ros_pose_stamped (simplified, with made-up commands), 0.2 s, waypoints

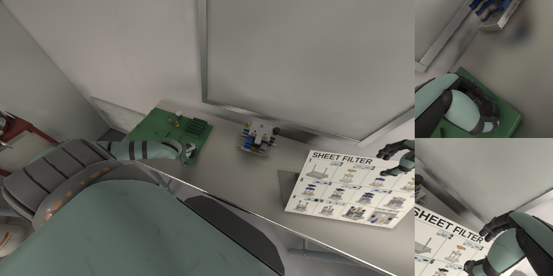R 444 -269 337, 0 -1 -100, 100 1 0, 45, tips 13 10 104, 18 67 105, 3 68 105. L 314 303 32, 0 0 -100, -100 8 0, 26, tips 13 -20 104, 18 -58 105, 3 -59 105. Base. Head 33 54. Camera 54 40 673, 50 32 -81, 54 -84 0
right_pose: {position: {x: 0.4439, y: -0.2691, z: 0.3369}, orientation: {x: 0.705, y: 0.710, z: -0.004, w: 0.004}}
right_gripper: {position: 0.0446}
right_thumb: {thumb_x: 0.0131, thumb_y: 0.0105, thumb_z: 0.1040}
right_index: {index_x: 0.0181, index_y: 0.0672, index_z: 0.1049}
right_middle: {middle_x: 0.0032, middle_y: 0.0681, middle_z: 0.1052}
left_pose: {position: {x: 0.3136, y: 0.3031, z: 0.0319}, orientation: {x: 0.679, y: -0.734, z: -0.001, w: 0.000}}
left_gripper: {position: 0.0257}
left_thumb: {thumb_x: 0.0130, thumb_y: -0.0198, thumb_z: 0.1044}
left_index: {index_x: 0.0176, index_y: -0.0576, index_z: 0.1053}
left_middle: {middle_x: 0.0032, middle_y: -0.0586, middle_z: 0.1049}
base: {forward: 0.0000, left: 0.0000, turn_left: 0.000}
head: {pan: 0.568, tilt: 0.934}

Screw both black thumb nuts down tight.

right_pose: {position: {x: 0.4480, y: -0.2623, z: 0.3503}, orientation: {x: 0.692, y: 0.722, z: -0.004, w: 0.004}}
right_gripper: {position: 0.0448}
right_middle: {middle_x: 0.0029, middle_y: 0.0683, middle_z: 0.1054}
left_pose: {position: {x: 0.3150, y: 0.3024, z: 0.0434}, orientation: {x: 0.679, y: -0.734, z: -0.001, w: 0.000}}
left_gripper: {position: 0.0110}
left_thumb: {thumb_x: 0.0139, thumb_y: -0.0362, thumb_z: 0.1004}
left_index: {index_x: 0.0170, index_y: -0.0469, index_z: 0.1025}
left_middle: {middle_x: 0.0036, middle_y: -0.0522, middle_z: 0.1031}
head: {pan: 0.567, tilt: 0.934}
